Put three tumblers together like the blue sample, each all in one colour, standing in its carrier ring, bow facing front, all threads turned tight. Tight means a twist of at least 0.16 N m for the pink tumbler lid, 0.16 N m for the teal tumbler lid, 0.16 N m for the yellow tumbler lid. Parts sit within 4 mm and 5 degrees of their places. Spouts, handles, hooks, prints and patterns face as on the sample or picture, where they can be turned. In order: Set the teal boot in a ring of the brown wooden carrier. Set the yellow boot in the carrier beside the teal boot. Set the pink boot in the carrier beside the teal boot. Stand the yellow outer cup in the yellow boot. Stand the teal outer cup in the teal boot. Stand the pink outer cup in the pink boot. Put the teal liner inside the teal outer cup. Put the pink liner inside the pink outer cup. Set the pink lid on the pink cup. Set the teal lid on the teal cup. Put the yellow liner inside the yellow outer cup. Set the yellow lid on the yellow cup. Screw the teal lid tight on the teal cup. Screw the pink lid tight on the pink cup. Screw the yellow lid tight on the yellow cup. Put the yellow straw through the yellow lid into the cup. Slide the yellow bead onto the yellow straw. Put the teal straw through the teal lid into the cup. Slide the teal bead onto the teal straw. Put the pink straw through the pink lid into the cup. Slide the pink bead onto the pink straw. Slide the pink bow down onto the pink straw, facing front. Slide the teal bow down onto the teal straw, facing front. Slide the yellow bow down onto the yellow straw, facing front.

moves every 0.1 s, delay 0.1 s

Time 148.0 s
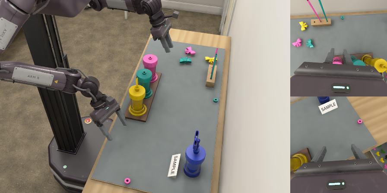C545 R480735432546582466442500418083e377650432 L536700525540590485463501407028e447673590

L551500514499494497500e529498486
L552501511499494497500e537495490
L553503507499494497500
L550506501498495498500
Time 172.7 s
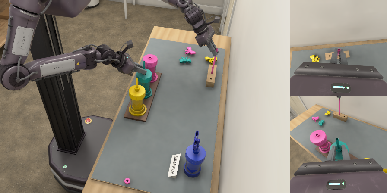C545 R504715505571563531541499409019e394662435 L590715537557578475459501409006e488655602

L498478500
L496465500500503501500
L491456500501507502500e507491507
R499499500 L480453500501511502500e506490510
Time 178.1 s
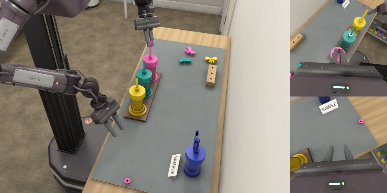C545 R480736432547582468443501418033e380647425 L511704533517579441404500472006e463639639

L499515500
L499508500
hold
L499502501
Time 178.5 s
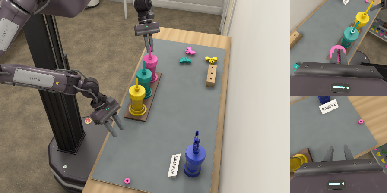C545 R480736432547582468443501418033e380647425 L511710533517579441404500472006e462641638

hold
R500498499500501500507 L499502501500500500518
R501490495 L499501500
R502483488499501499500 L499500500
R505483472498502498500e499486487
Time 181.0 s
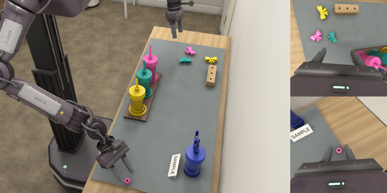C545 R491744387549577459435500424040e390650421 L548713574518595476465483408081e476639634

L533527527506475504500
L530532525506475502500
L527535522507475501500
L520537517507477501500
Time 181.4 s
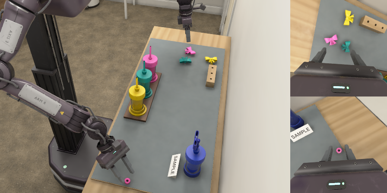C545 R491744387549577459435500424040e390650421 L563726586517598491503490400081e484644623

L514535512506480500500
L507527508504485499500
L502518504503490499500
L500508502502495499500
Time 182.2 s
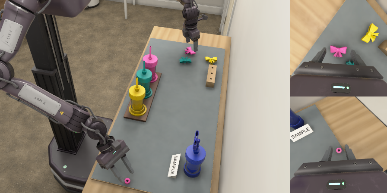C545 R491744387549577459435500424040e390650421 L570743592516599507537500407081e490649611

R499516502500500500471
R499518502
R499514500
R498508501
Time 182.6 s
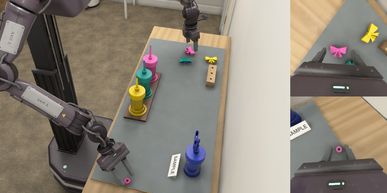C545 R491750388549577459435500424040e393653423 L570743592516599507537500407081e490649611

hold
hold
hold
hold
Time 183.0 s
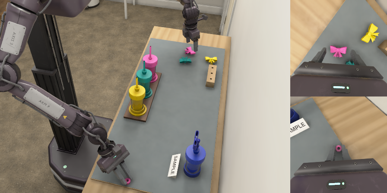C545 R491752388549577459435500424019e393654424 L570743592516598506537500407081e490649611

hold
R502490501500499500500
R506479502500496501500
R513469508501492503500
R519463517502489504500
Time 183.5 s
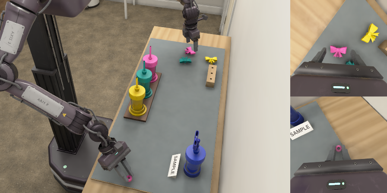C545 R493746389550577461439499421019e392652422 L570743592516598506537500407081e490649611

R522461526501487504500e503485483
R521463533501486504500
R519466539502486504500
R517470543502486504500
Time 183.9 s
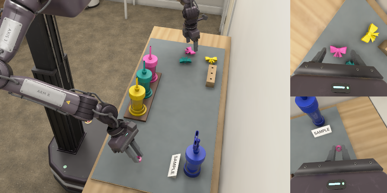C545 R502730401551581473456498410019e392646416 L570743592516599507537500407081e490649611

R515473545501486503500
R514475547501486502500
R514477549501486502500
R513478550502485502500
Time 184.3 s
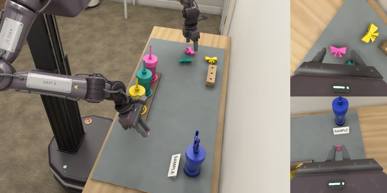C545 R509718422552584485476497403019e396646414 L570743592516598506537500407081e490649611

R512480550502485502500e519512503
R511482551501486501500e522513505
R510483552501486501500
R509483553502485500500
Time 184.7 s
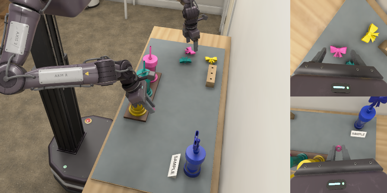C545 R514710444552585498498499400019e403651416 L570743592516598507537500407081e490649611

R508484553502485500500
R507485553501486500500
R507486553501486499500
R506487554502485499500
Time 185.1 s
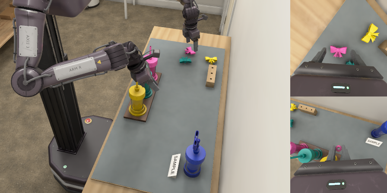C545 R518703468551585511520500402019e413658422 L570743592516598506537500407081e490649611

R505488554502485498500
R504489554502486498500
R502490554502486498500
R501491554502486497500
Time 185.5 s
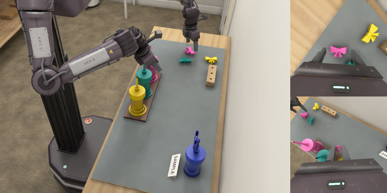C545 R520698492549583524541502409019e424664431 L570743592516599506537500407081e490649611

R499492554502486497500
R498493554502486496500
R495496551502487496500
R493498545502488497500
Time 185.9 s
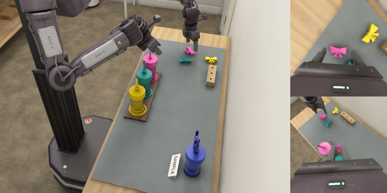C545 R519695516547580537560501420019e433667440 L570744592516599506537500407081e490649611

R491500536501490497500
R489502527501493497500
R488504517501495498500
R489504510501496498500
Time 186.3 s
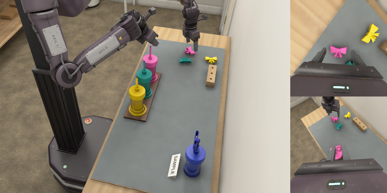C545 R515696531545578544570500429019e436668444 L570744593516599506537500407081e490649611

R490504507501497498500
R491504505501497499500
hold
R498500500
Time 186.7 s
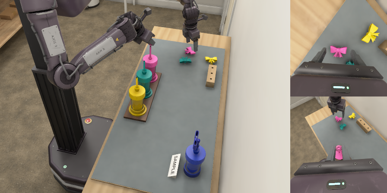C545 R512697534544577547574499432019e434668442 L570743592516599506537500407081e490649611

hold
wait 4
R498500499
hold
hold
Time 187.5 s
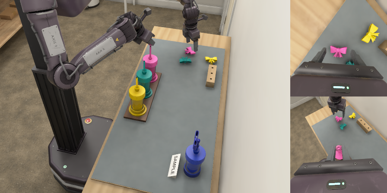C545 R512698534544577547574500432019e434668442 L570744592516599506537500407081e490649611

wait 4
R498501498
R498502497
R498503497
R498503499
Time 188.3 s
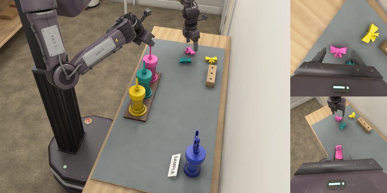C545 R512698534544577547574499432019e433668441 L570744592516599506537500407081e490649611

R498503500
R499503499
R499503499
R499503499
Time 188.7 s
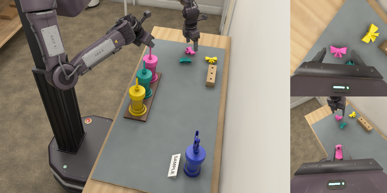C545 R511700534544577547574500432019e433667440 L570744592516599506537500407081e490649611

hold
hold
hold
R499506500 L499504500
R499513499 L500511500
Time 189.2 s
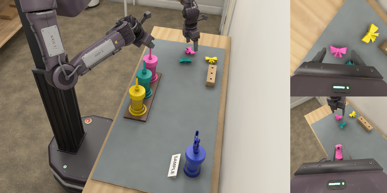C545 R511701533544577547574500432019e433667440 L570744592516599506537500407081e490649611

R498519499 L500516499
R498522499 L499517499500500499476
R499522499 L498515499
R499519499 L498510500
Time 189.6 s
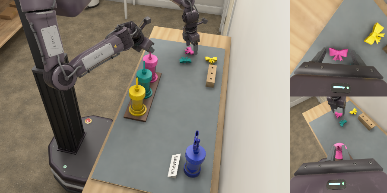C545 R511709534544577547574500432019e432667439 L571750593516598506537500407081e491651608

R498514499 L499504500
R498509499
R498504499
R499501499
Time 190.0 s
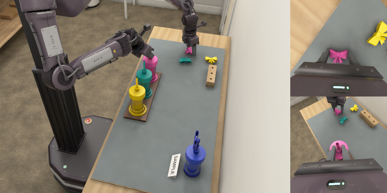C545 R511715533544577547574500432019e431667438 L570753593517598506537500407057e491651606

hold
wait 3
L498498498
hold
hold
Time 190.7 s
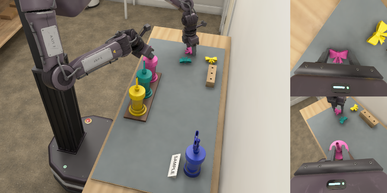C545 R511716533544577547574500432019e431667438 L570753592517598506537500407057e491651606

L499499500
hold
hold
R499500499499500500514 L499497499
L499489499499500498500
